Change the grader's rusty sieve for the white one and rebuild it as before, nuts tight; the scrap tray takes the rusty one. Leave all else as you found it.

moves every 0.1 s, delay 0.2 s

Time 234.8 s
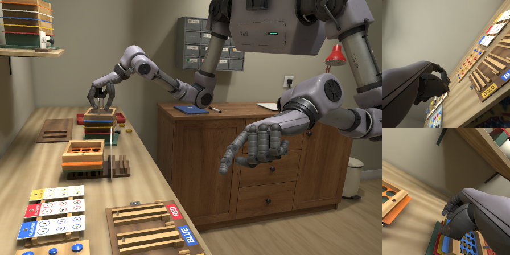C515 R420558524489599498401489490022t515528624i522565625m505565625r489540566l473538560e512549564 L532554369483585451588536532000t532422594i526390621m505460564r489462559l473464554e629541441

B500523514
B500539523
B500550530
B499553533
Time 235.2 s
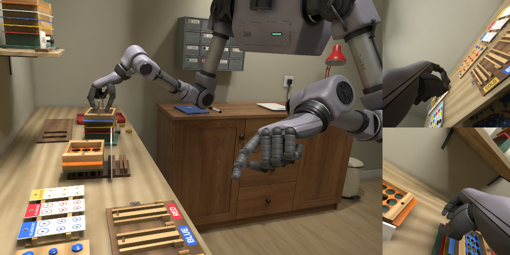C515 R427558506489599498402489485022t515528624i522565625m505565625r489540566l473538560e516549555 L547554358485585450586536536000t532422594i526390621m505460564r489462559l473464554e637541436

B499549531
B500541525
B500527517
B500511507
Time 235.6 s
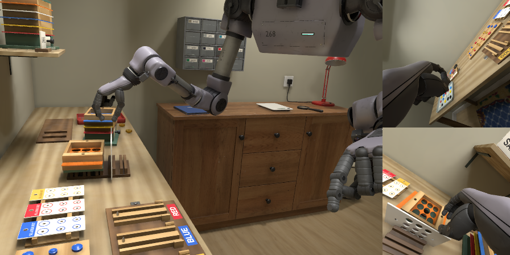C515 R440558480490599497403489477022t515528624i522565625m505565625r489540566l473538560e525549532 L571554341489585449583536543000t532422594i526390621m505460564r489462559l473464554e658541425

hold
hold
hold
hold
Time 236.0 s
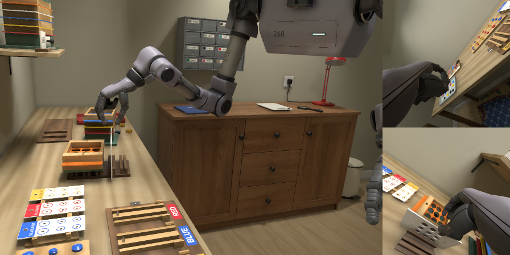C515 R441558476490599497404489476022t515528624i522565625m505565625r489540566l473538560e527549529 L574554339490586449582536544000t532422594i526390621m505460564r489462559l473464554e660541424

hold
hold
R500510500
R499519500
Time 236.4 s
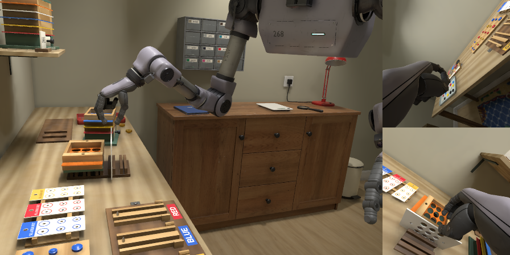C515 R442558476490599497404489476022t515528624i522565625m505565625r489540566l473538560e527549530 L575554339490585449582536544000t532422594i526390621m505460564r489462559l473464554e660541424

R500515500
hold
hold
R500500500501500500500
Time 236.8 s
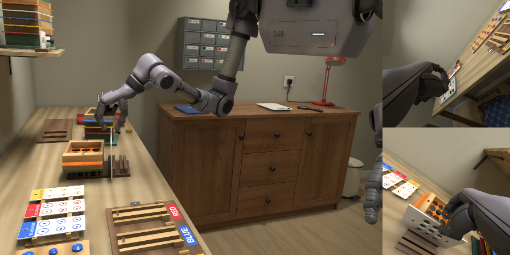C515 R442563476490599497404489476022t515528624i522565625m505565625r489540566l473538560e529549530 L575554339490585449582536544000t532422594i526390621m505460564r489462559l473464554e660541424

hold
hold
hold
hold
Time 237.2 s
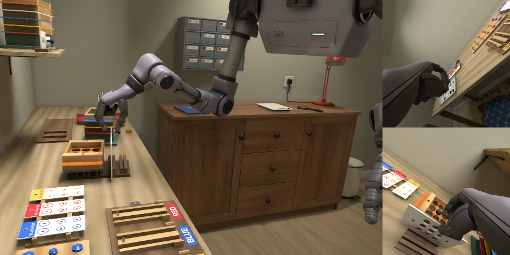C515 R442563476490599498404489476022t515528624i522565625m505565625r489540566l473538560e529549530 L575554339490585449582536544000t532422594i526390621m505460564r489462559l473464554e660541424

R499499500
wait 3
R500509500
R500517501499500500500
R501518501
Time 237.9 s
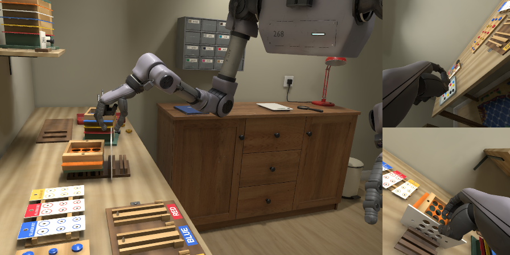C515 R441563476490599498404489476022t515528624i522565625m505565625r489540566l473538560e529549530 L575554339490585449582536544000t532422594i526390621m505460564r489462559l473464554e660541424

R501515501
R501508500
hold
R500501500
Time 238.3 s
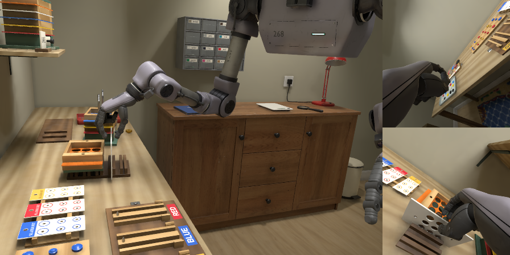C515 R441571476490599497404489476022t515528624i522565625m505565625r489540566l473538560e531550532 L575554339490585449582536544000t532422594i526390621m505460564r489462559l473464554e660541424

Rt500502500i500499500m500498500
R500500500t500505500i500495500m500495500
Rm500495500
Rt500505500i500495500m500495500
